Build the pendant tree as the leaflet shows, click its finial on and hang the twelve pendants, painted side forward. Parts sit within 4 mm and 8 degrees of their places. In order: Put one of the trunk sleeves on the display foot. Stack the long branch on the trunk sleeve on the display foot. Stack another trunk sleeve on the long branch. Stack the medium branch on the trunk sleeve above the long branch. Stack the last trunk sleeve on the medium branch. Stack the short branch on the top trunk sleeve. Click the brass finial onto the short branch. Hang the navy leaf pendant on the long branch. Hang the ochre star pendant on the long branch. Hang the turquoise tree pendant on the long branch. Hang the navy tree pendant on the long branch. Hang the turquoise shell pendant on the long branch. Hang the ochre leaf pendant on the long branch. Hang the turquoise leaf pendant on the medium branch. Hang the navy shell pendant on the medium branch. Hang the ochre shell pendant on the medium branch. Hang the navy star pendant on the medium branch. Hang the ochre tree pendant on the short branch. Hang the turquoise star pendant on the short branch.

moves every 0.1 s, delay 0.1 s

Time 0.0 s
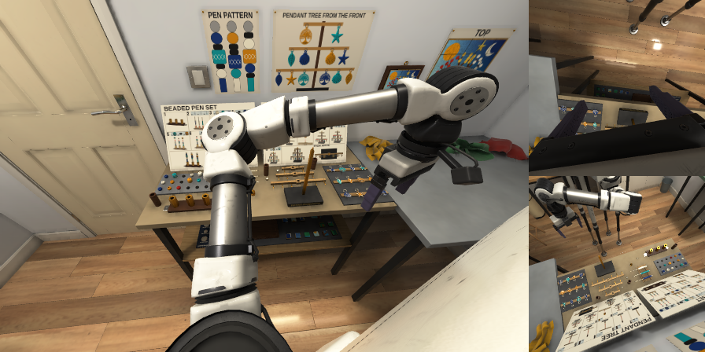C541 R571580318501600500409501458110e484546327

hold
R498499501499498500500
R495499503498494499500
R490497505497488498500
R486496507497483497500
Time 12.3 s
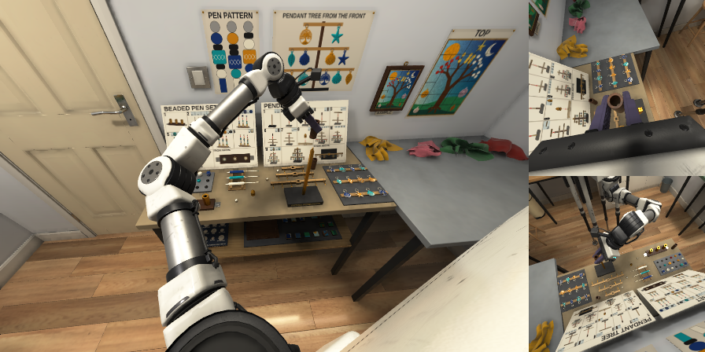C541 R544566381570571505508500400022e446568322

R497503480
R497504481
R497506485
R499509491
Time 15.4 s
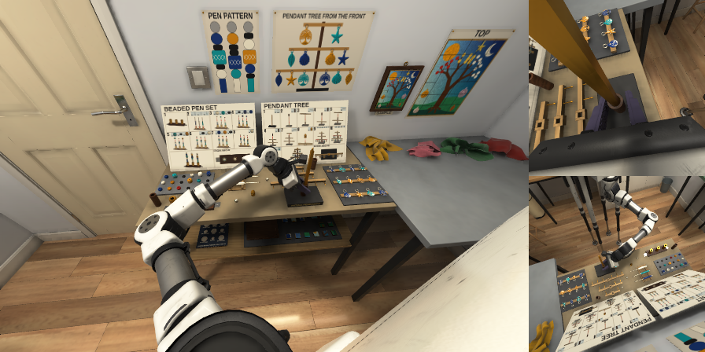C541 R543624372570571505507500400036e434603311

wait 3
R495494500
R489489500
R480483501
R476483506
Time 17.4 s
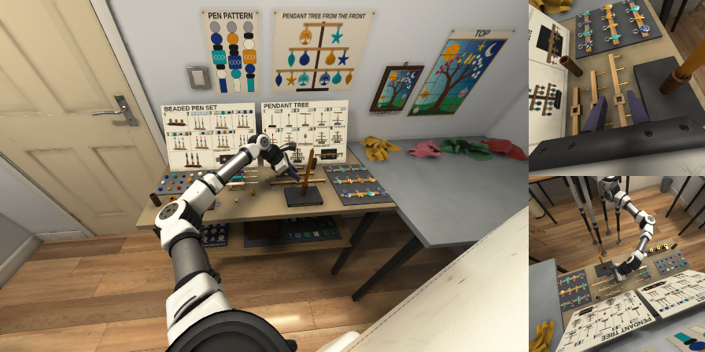C541 R537626394570571505507500400036e444601319

R502507500
R505512500
R506515501500499499500
R506517501
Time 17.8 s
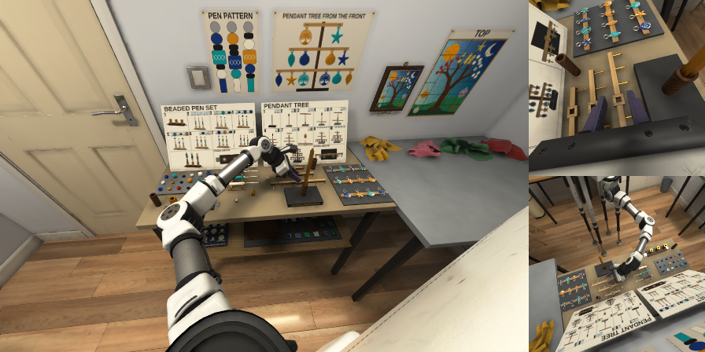C541 R539631394571571505507500400036e445603319

R505516501
R505512500
R503508500
R501504500
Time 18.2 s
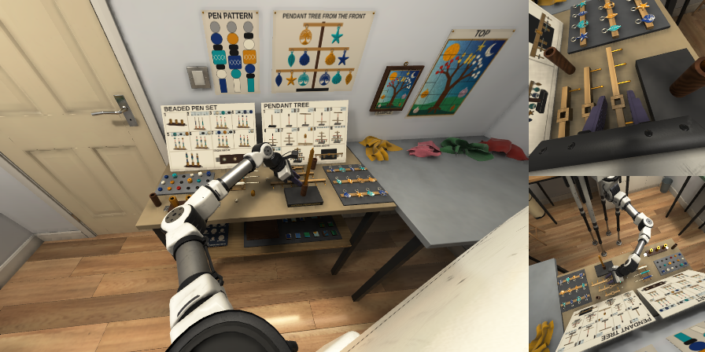C541 R541636395571570506508500400036e446606319

hold
hold
R500502500500499501464
hold
R500502500500500500500
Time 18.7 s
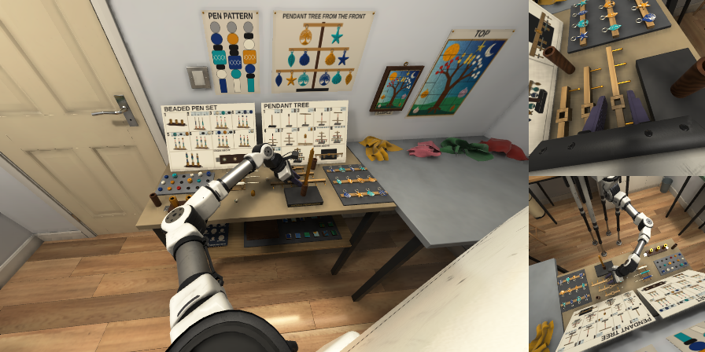C541 R541636395571571506509500400029e446606319

hold
hold
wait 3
R501496500
R501487500
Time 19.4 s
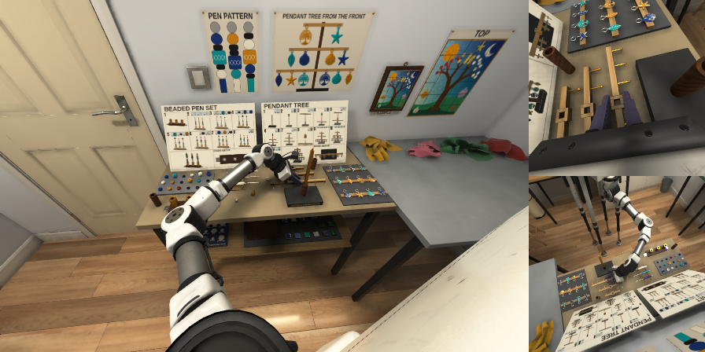C541 R541636395571570506508500400021e446606319

R501472499
R501460496
R503452494
R504449492
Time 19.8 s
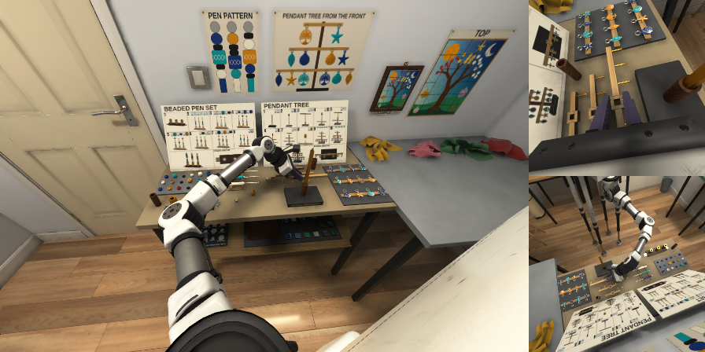C541 R541623393571570506509500400021e445598320

R504447491
R504446490
R504446490
R504447489499501500500e504474504
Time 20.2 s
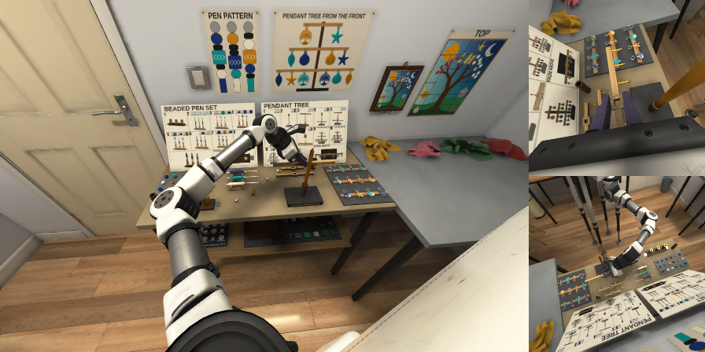C541 R543604390571570506509500400021e444589321

R503449489
R503452489
R501459490
R501469490
